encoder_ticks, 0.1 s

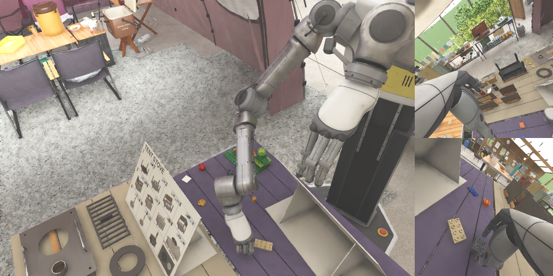R joints 34 29 -50 72 66 -43 -33, 647 -144 35, 0 1 -100, 47 88 1, 24, tips 14 22 134, 17 79 135, 7 47 81, -11 44 72. L joints 91 45 -59 110 67 -97 80, 659 46 623, 0 0 -100, -100 0 0, 104, tips 9 10 133, 25 -112 135, 7 -113 135, -11 -113 131. Torso joints 841. Base. Camera 1090 192 1057, -51 -54 -67, -68 73 -7
2433,2377,1478,2869,2796,1553,1669,24,14,22,134,17,79,135,7,47,81,-11,44,72,3086,2554,1373,3300,2805,941,2962,104,9,10,133,25,-112,135,7,-113,135,-11,-113,131,841,0,0,2048

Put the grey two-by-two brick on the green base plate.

2432,2369,1477,2848,2801,1564,1652,16,15,29,134,16,71,135,7,47,81,-11,44,72,3086,2555,1373,3300,2805,941,2962,104,9,10,133,25,-112,135,7,-113,135,-11,-113,131,841,0,0,2048
